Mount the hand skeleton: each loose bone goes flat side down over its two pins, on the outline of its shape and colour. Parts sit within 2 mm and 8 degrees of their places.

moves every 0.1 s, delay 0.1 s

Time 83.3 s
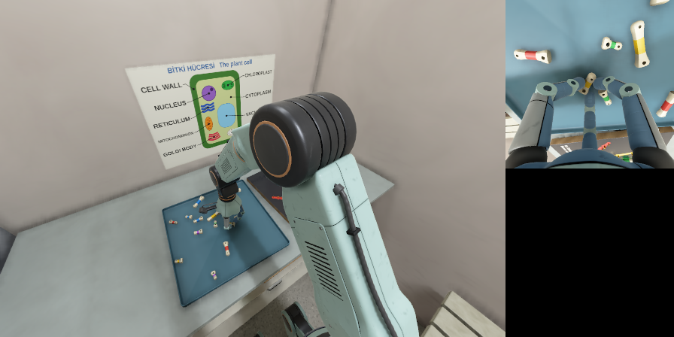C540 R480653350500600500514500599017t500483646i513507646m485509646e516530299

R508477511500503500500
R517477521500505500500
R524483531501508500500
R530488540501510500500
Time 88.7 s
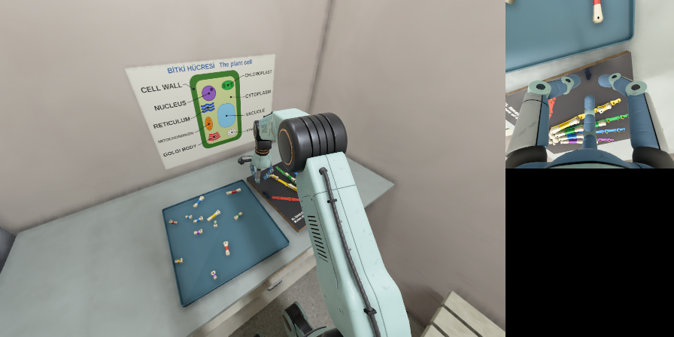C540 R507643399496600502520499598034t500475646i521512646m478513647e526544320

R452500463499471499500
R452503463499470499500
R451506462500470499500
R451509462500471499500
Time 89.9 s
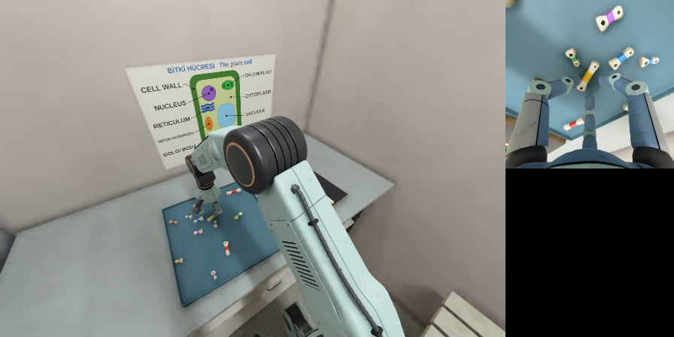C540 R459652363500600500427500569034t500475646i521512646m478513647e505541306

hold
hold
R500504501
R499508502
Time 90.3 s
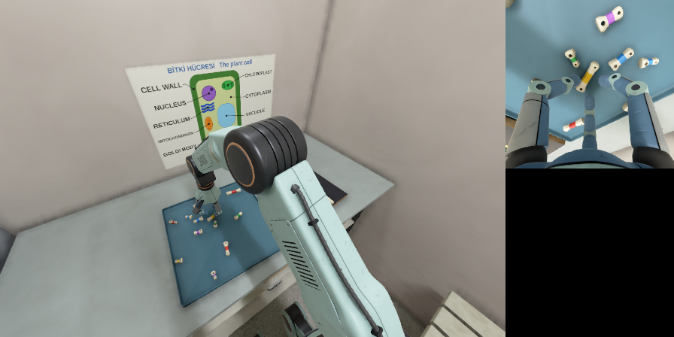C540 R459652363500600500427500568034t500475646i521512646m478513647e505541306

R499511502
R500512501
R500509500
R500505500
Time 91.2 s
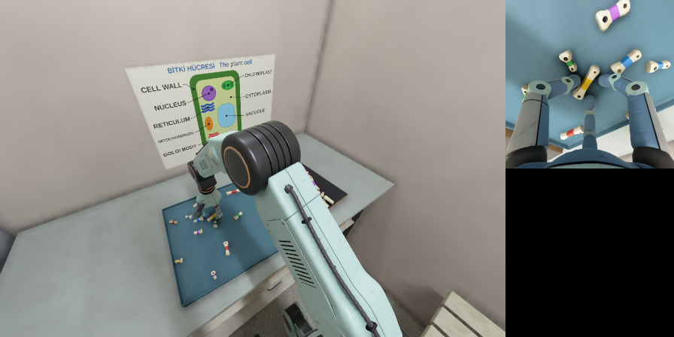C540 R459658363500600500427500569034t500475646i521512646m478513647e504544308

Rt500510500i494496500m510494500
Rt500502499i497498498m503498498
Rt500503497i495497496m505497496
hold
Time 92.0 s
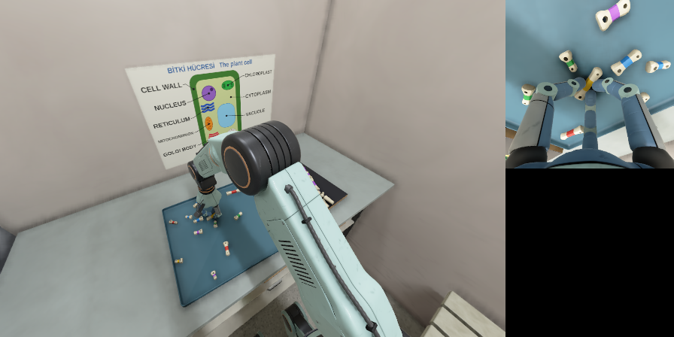C540 R459658363500600500427500569010t500485646i509508645m491507644e504544308

R500498500
R500495500t500505498
R500492500
R500489499
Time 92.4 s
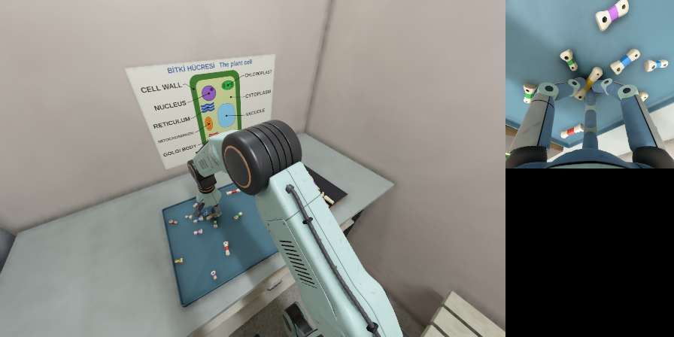C540 R459656363500600500427499569009t500485646i508508644m492507644e504543308

R500489499
hold
hold
hold
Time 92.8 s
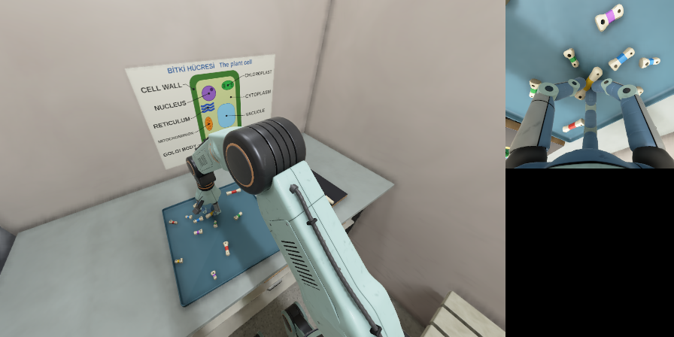C540 R459653363500600500427499569009t500485646i508507644m492507644e505542307

R506488504500503499500
R514477508500507500500
R526476515500513500500
R537482522500520500500
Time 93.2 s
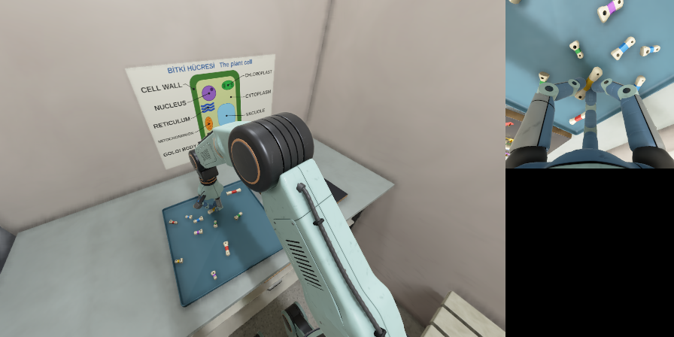C540 R465646367500600500435500576009t500485646i508507644m492507644e509538306

R546488527500525501500
R552493530500527501500
R555496532500529500500
R555499532500530500500
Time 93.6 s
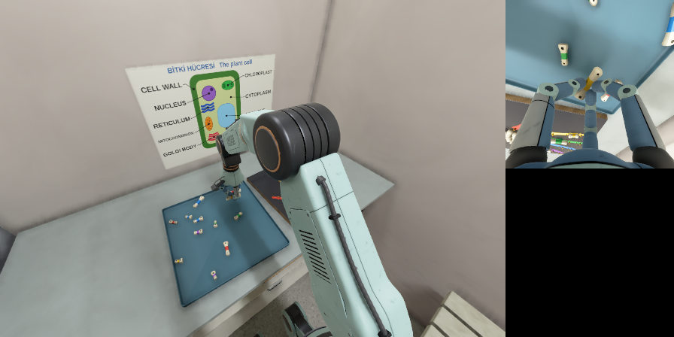C540 R487642379499600500470499596009t500485646i508507644m492507644e518537310

R555501532501529500500
R555501532501529499500
R555502532501529499500
R554504531501528500500
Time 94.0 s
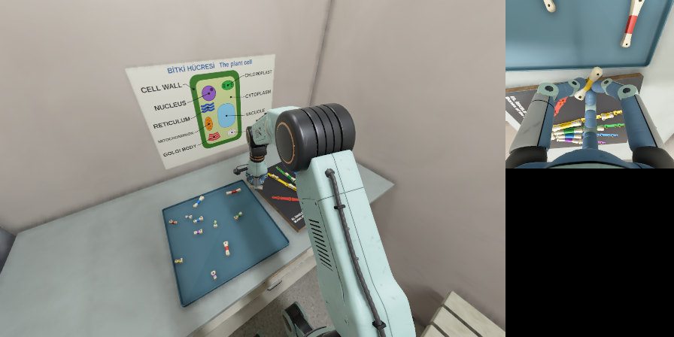C540 R512643393499600502515498599009t500485646i508507644m492507644e527540316

R554506531501528500500
R551506530501527500500
R543507525501523500500
R534507520501519499500
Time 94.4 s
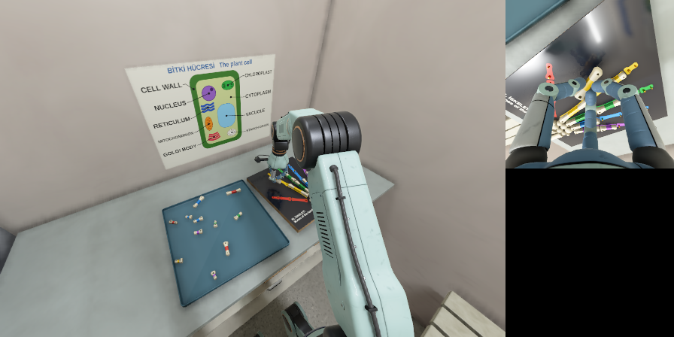C540 R534645406499600502552498585009t500485646i508507644m492507644e536547325

R523507513501512499500
R514508508500507499500
R505506504500503500500
R501504501501501500500
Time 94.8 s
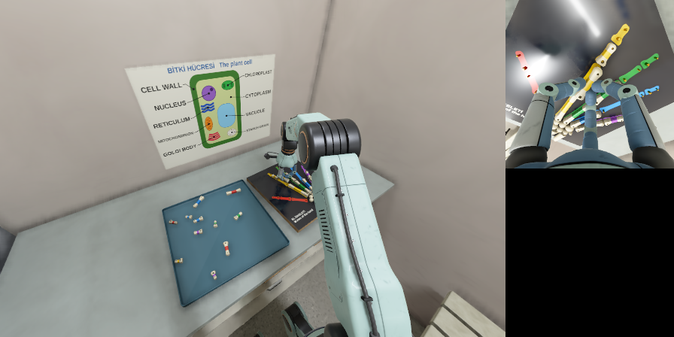C540 R541648410500600502563498578009t500485646i508507644m492507644e539551328

hold
hold
R500500500
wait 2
R500502499500500499500
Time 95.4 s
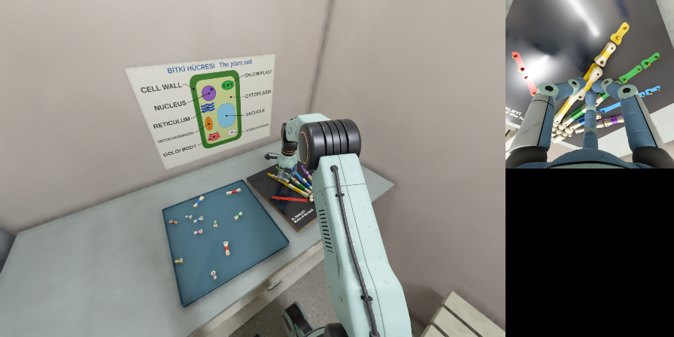C540 R541649410500600503563497577009t500485646i508507644m492507644e539551328

R501504499501500499500
R501505500
R500506500
R500506500
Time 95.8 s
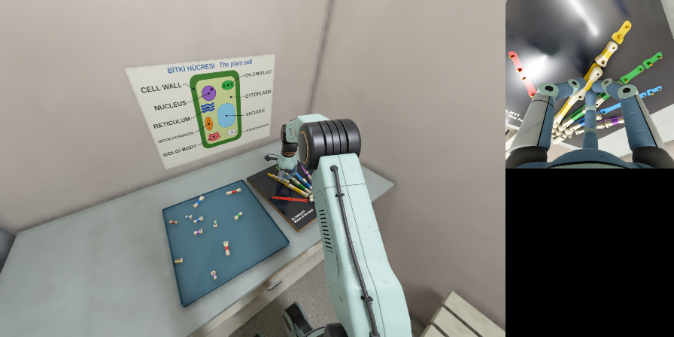C540 R541650410501600504563496577009t500485646i508507644m492507644e539551328

R500505500
R500505500
R500505500
hold
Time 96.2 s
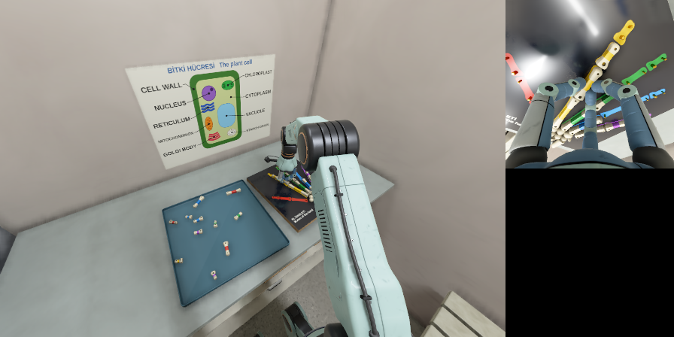C540 R541653410501600504563496577009t500485646i508507644m492507644e539552329

R500501500
hold
hold
Rt500504498i500497499m500498500
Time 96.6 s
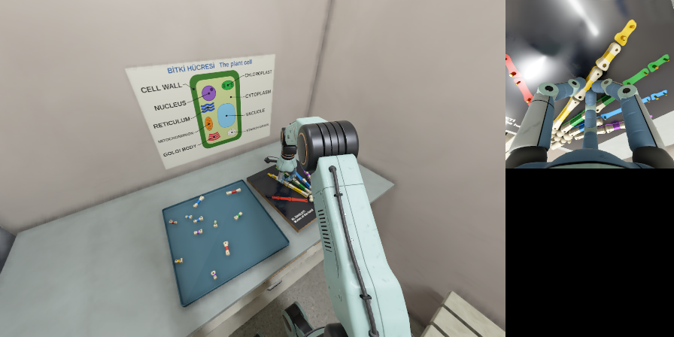C540 R541653410501600504563496577009t500485646i508507644m492507644e539552329

Rt500498499i506500501m494501501
R500499500t500492500i512504502m488505502
Rt500490500i514506502m486506502
Rt500492501i511505502m489505502
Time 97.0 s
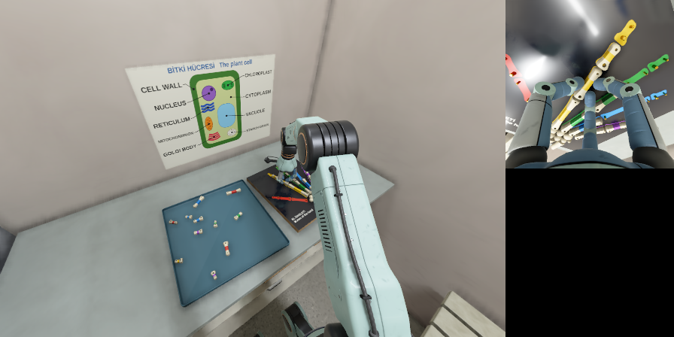C540 R541653410501600504563496577021t500480646i515509645m485509645e539552329

R501500501m495503502
Ri502501500m498501500
R501499501
R501497501
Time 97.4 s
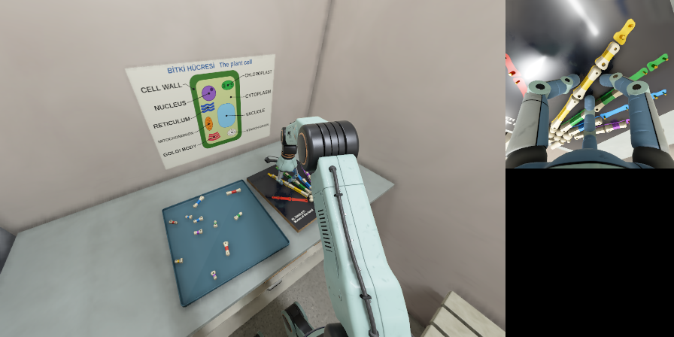C540 R541653410501600504563496577036t500474647i522513646m478513646e539552329

R500494501
R500489500m500500501
R499486499500499500500
R495486496500496500500
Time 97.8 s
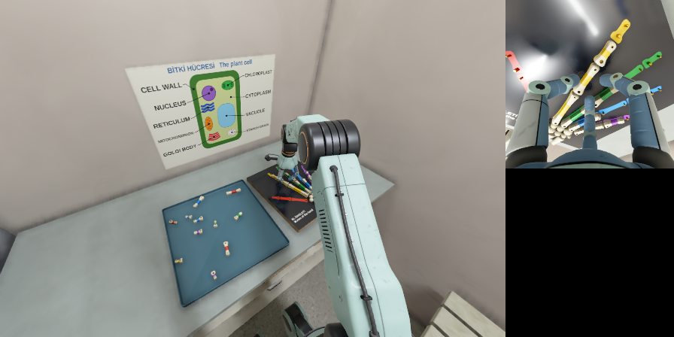C540 R541649410501600504563496578036t500474647i522513646m477513647e539551328

R490487491500492500500
R480489483499484500500
R470490475499476500500
R462494468499470500500
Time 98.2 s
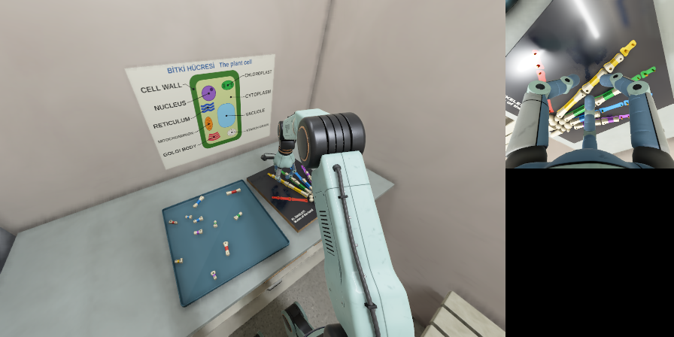C540 R534644405500600504547496588036t500474647i522513646m477513647e537546324

R458497464499467500500
R456498463498465500500
R456500463498465499500
R457503464499466499500
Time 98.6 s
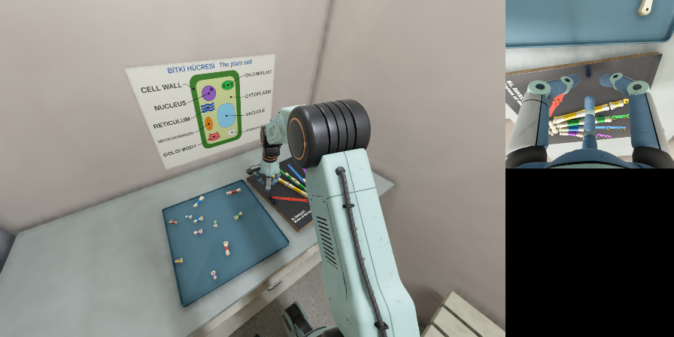C540 R514643387500600502492498600036t500474647i522513646m478513647e528535312

R457505463498465500500
R457508463498465500500
R458510465499467500500
R465510471499473500500
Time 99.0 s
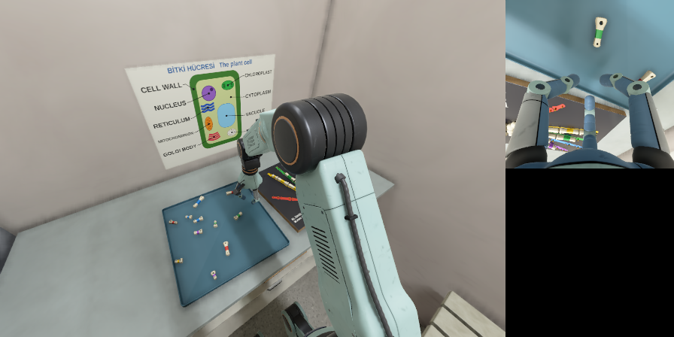C540 R494646371500600501442499582036t500474647i522513646m478513647e521532305

R474511478499479500500
R482512485499485500500
R489512491500491500500
R495508496500496500500
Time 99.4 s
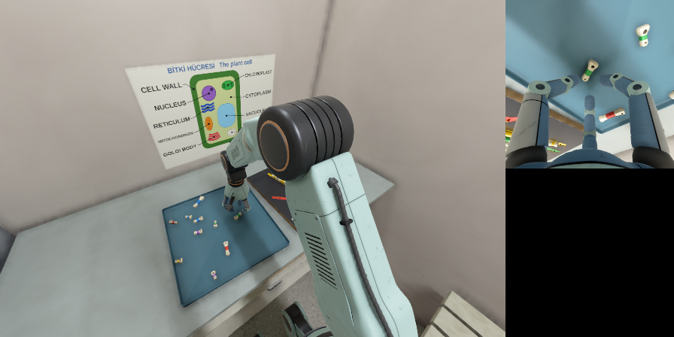C540 R486651364500600500425500566036t500474647i522513646m478513647e518533304

R499504499
hold
hold
hold
R500505500
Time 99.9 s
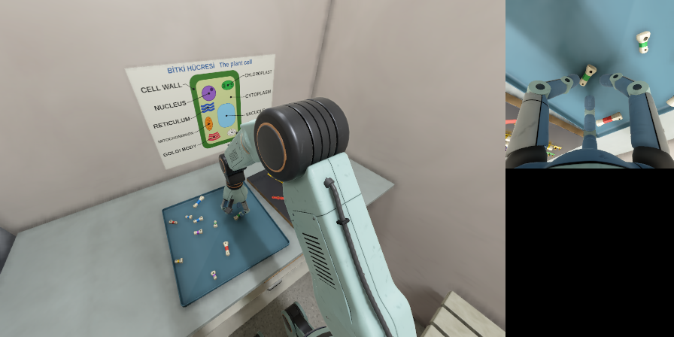C540 R485652363500600500424500565036t500474647i522513646m478513647e517533305

R501509500
R501511500
R500511500
R500509500
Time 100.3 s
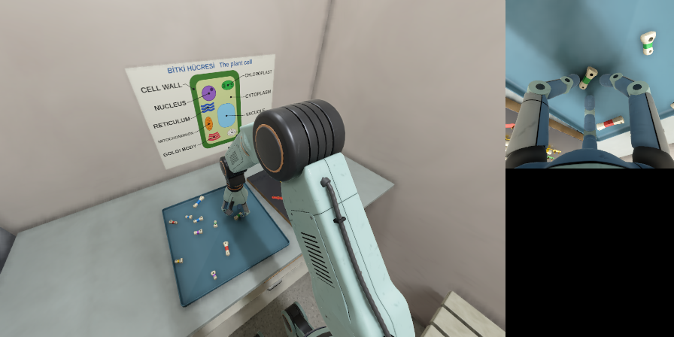C540 R486656363500600500424500565036t500474647i522513646m478513647e516535306

R500506500
R500503500
hold
hold
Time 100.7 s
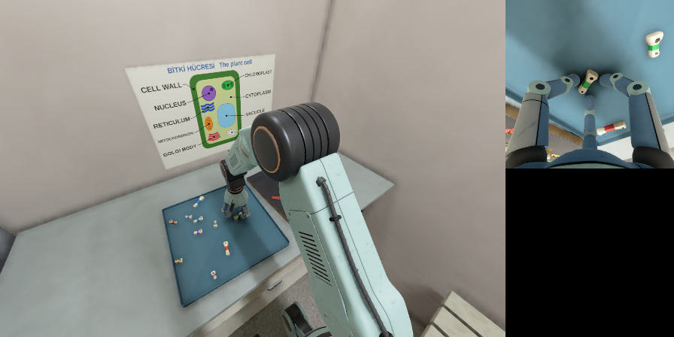C540 R486658363500600500424500565036t500474647i522513646m478513647e515536307

Rt500512500i490494500m511494500
R500501500
Rt500512500i490494500m511494500
R500501499t500503499i496498499m505497498
Rt500504497i496498497m505496496
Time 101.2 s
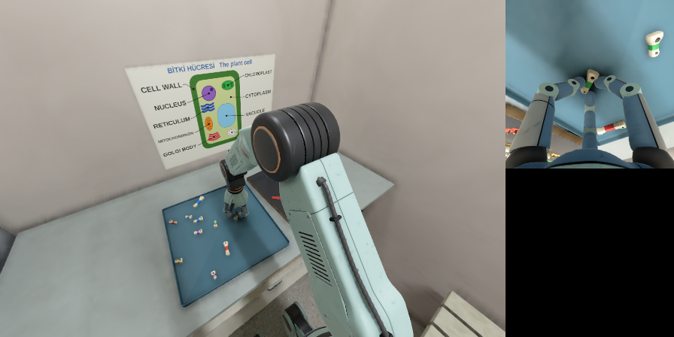C540 R486658363500600500424500565016t500484648i513508647m486508648e516536307

Ri498498497
Rt500506498i497497499m505495498
Ri500499501m504496499
Rt500505499
